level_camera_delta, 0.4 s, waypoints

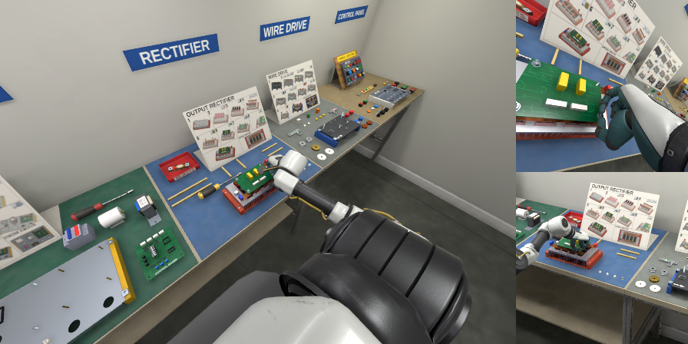R 65 616 537, -3 100 8, -28 -9 96, 0, tips 16 35 107, 23 55 108, 7 45 63, -10 41 57, -22 42 51. Base. Head -40 48. Camera 699, 0 74 67, 100 0 0

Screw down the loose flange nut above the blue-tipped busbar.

R502500496500605499500t502514493i499488493m500500500r499502498l500499500 B500500500
